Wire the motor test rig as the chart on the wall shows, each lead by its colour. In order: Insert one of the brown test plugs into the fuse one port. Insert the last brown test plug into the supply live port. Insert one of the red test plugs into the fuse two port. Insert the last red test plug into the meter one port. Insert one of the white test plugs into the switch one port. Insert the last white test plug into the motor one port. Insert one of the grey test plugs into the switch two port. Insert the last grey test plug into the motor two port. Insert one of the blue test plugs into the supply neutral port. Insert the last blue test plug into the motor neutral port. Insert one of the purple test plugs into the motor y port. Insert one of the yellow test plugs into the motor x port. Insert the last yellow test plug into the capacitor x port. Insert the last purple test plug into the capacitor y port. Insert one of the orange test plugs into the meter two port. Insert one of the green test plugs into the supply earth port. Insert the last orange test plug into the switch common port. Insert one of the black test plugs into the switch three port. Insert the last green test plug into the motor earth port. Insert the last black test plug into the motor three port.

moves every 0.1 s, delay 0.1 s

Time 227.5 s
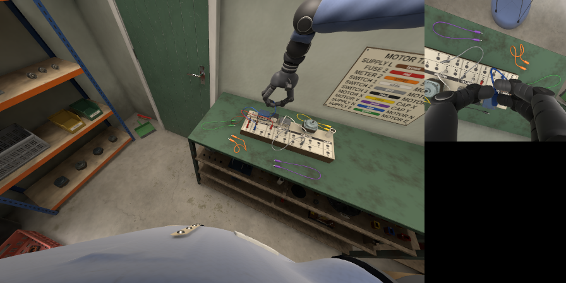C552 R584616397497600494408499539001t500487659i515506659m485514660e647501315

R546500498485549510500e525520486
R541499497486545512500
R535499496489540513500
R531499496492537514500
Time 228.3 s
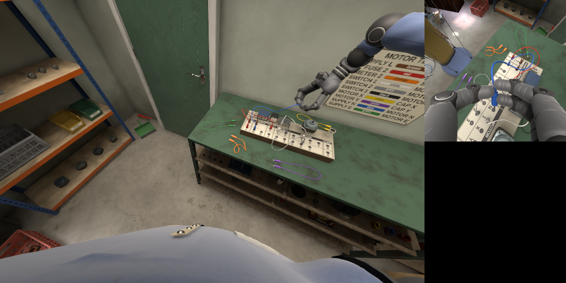C552 R614618395444583501504502600001t500487659i515506659m485514660e679531284

R522507495502527516500
R520508496504526516500e529541436
R518510496506526516500e522536434
R516514495508525515500
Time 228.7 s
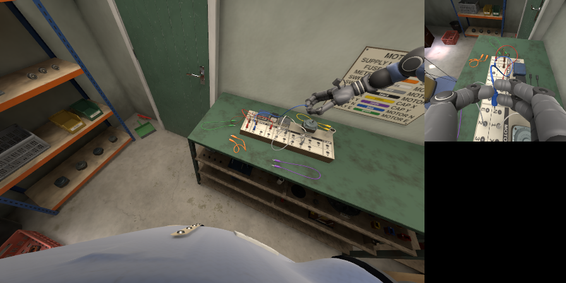C552 R623622395432568529543504590001t500487659i515506659m485514660e691548257

R515519495510526515500
R513520496511526515500
R510523496512522515500
R505528497514518513500
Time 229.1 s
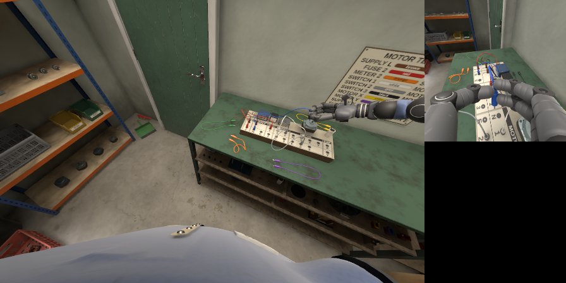C552 R630631394436547561571506570001t500487659i515506659m485514660e695560233

R503531498514517512500
R501534498514515512500
R499541500514511511500e497527510
R496546502513507509500e494534524
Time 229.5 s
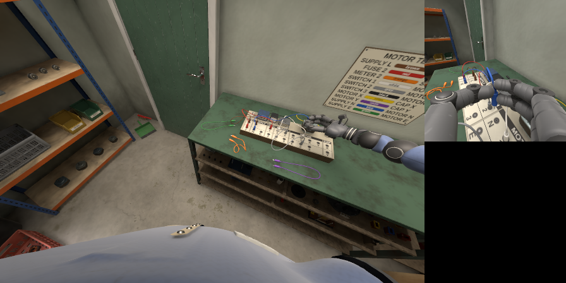C552 R633646395445523580583508555001t500487659i515506659m485514660e695569230

R493539506510504506500e493532528
R490532507505502503500e493527525
R491519507i500497499
R494510504t500505497i500498499m500495498
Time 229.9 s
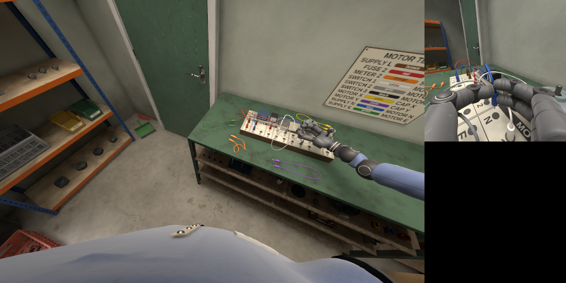C552 R630660397447513584585508553001t500487659i515506659m485514660e692579239

R496504501t500503499i500499500m500496499
hold
hold
hold
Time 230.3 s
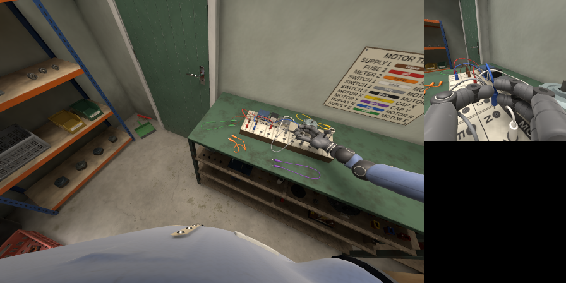C552 R630662398447513584585508552001t500486659i515507660m485513661e692580240

hold
hold
R502503498
R504507497498500500500
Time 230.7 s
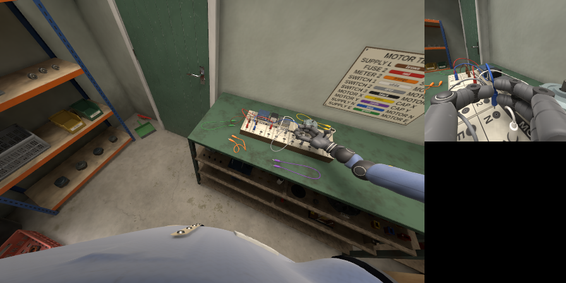C552 R630662398447513584585508552001t500486659i515507660m485513661e692581240

R502507499
R499504501
R497503502
R496502502
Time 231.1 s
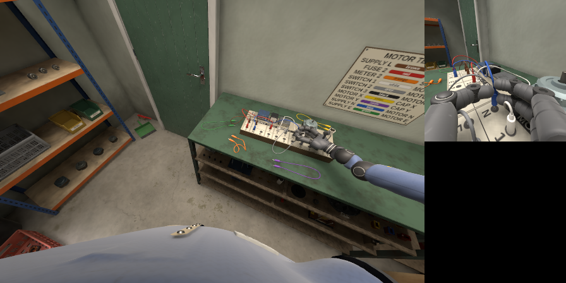C552 R631665398447514584585509552001t500486659i515507660m485513661e692582241

R497502501
R499502500
R499503499
R499503499
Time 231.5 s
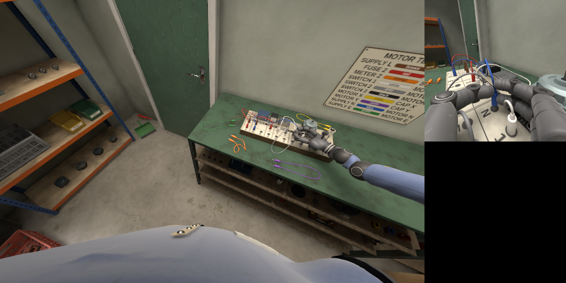C552 R630667399447514584585509552001t500486659i515507660m485513661e691583242

Rt500505497i500498499m500496498
Rm500495498
Rt500506496i500497498m500495497
Rm500494497
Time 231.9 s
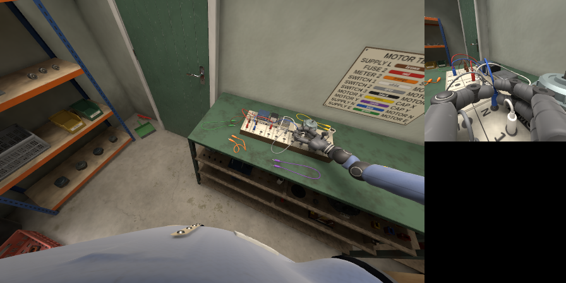C552 R631667399447514584585509552001t500486659i515507660m485513661e691583242

Rt500508495i500495497m500492496
R499501498t500513492i500492495m500489494
R499501498t500516490i500490494m500486493
R499503499i500490494
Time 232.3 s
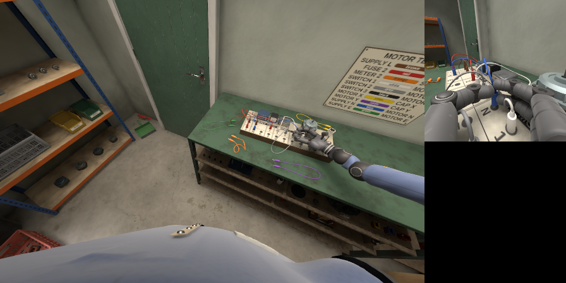C552 R631668399447514584585509552000t500487659i515505659m485513661e691583242

R499505499i500490494
R499507498m500485492
R498509498
R498509498
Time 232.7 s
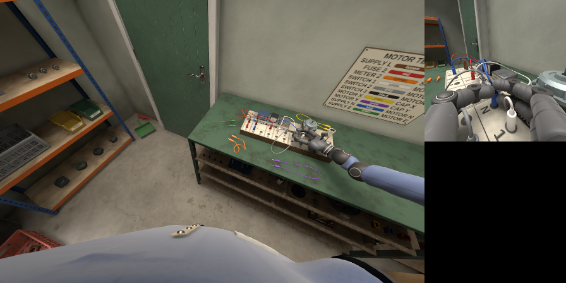C552 R631669399447514584585508552000t500487659i515504658m485513661e691584243

R498507499
R498506499
R499507498
hold
hold
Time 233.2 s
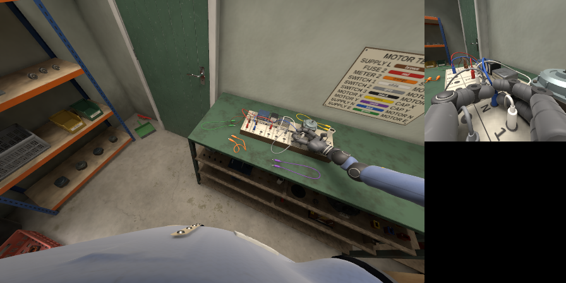C552 R631670399447514584585508552000t500487659i515504658m485513661e691585243

R499502498
R499498498t500510493i500497497m500490495
R499498498500500500500t500499498i500508500m500500498
Rt500492499i500515501m500506499
R499498497t500490500i500516502m500508500
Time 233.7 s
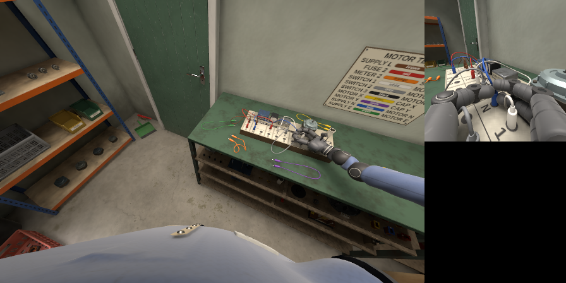C552 R631669398447515584585508552002t500486659i515508658m485514660e691584242

R500497497t500490501m500508500
Rt500496500i500505501m500506500
Ri500501500m500504500
R499499499t500501500
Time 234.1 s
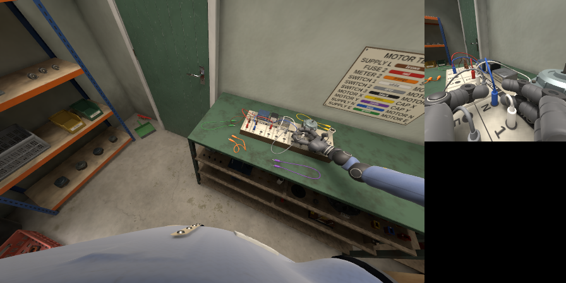C552 R631669398447514584585508552022t500477658i515521660m485522660e691584242

hold
R499498499
R499496498
R500492496m500499500e501495499
R504484491
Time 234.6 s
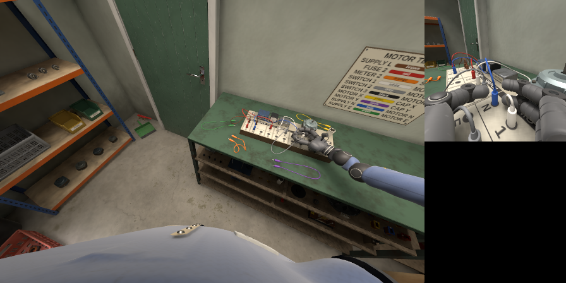C552 R631668397447514584585509552022t500478659i515521660m485523660e691582241

R507475485499500499500
R504469476495497496500m500498500
R500465472491495493500
R492470475487490489500m500495499
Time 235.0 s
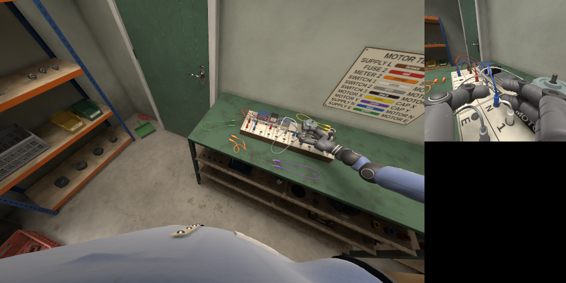C552 R633658390446520582584508554023t500478659i515521660m485524662e694571228

R487479481485485486500m500497499
R485483486484482485500
R486487488485479484500
R486490490487475482500
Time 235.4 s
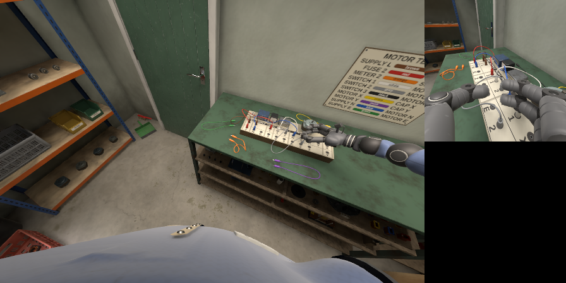C552 R628650382437548562572505569020t500478659i515521660m485520660e695563228

R486490492488473482500e498483552
R484490492489470480500
R483491491490464476500
R481493492493461474500
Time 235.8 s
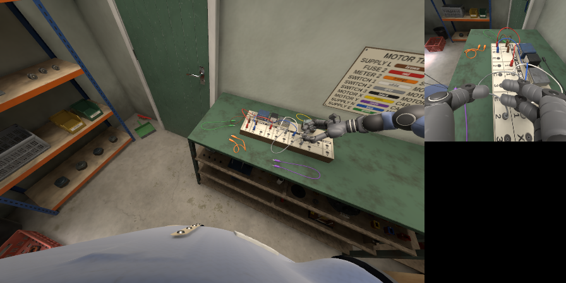C552 R622648376436573526538501592020t500478659i515521660m485520660e692554251

R480494491497459473500e475462581
R480495489500455472500e471460577
R480495488504454473500e470464565
R480497486508453476500e474469548
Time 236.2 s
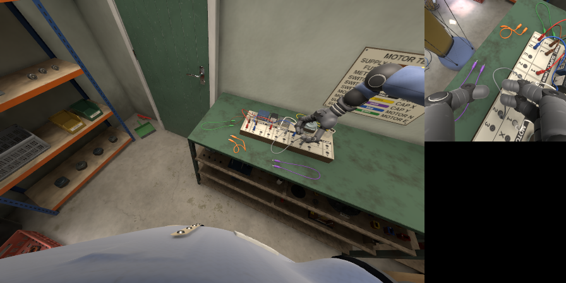C552 R615647370465594493476498597020t500478659i515521660m485520660e683539279

R481498486511453480500e481475531
R481498485513452483500e488482518
R482499484514452487500e496489504
R482499484513451492500e503494492
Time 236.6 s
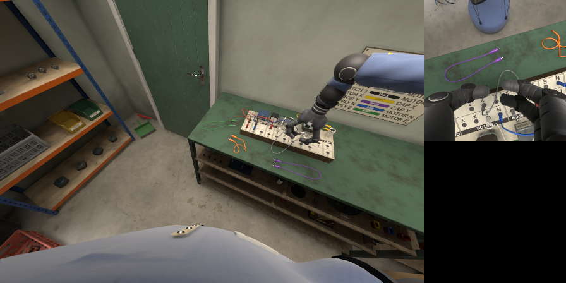C552 R609647364498600499418499557020t500478659i515521660m485520660e678530287

R482500484510450497500e507502486
R481503485506450499500e510505484
R481508484503451500500e507509489
R481514484501451501500e506512492
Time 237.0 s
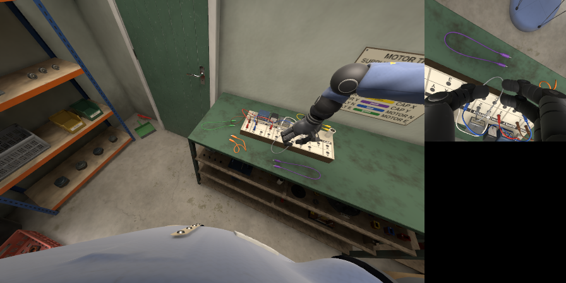C552 R601648358499599512401501484020t500478659i515521660m485520660e681531282

R480521484500452501500e504511497
R479529483500455501500e500514504
R479536482500459501500e499520508
R482536484501466501500e497519509
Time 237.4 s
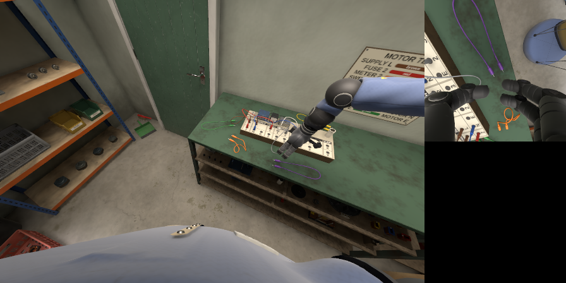C552 R592660351491599507436500423020t500478659i515521660m485520660e680537285

R487529488501477501500
R491518492500487500500
R495507495500494500500
hold
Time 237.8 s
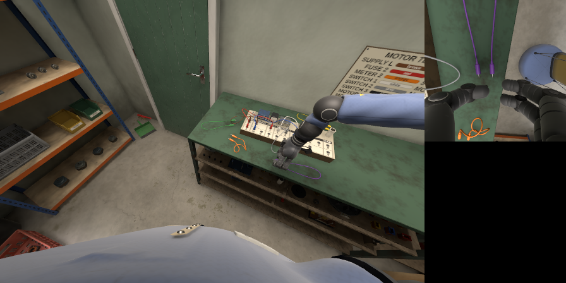C552 R588671347489599504463500407020t500478659i515521660m485520660e678540289

R499499499
hold
hold
R507505499500499500500e504501494
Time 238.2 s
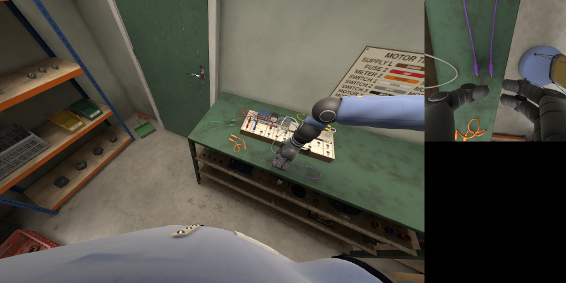C552 R588671347489599504464500407020t500478659i515521660m485520660e679541288

R516513499500498500500
R524521498500497500500
R527527497500496500500
R520525498501497500500
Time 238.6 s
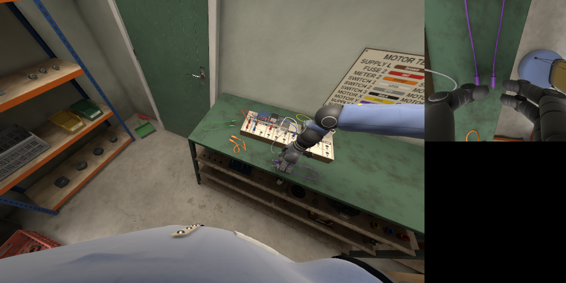C552 R598682346488599503468499405020t500478659i515521660m485520660e682547283

R509521499
R500514500
R495506501
R493502501
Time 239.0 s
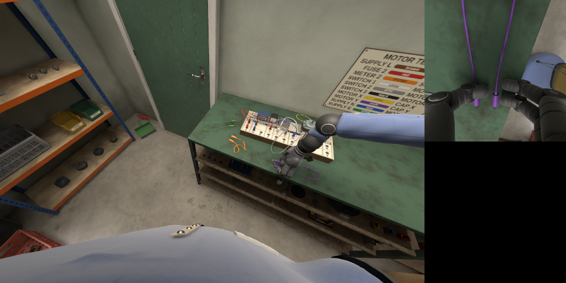C552 R599689346488599504469500405020t500478659i515521660m485520660e682551283

R492501501e497500506
R494501501
R497501500
R499501499t500501500
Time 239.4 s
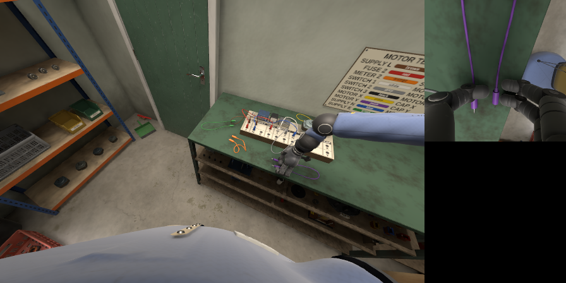C552 R598689347489599504469500405020t500478659i515520659m485520660e681550285

hold
Ri500501501
Ri500501502
hold
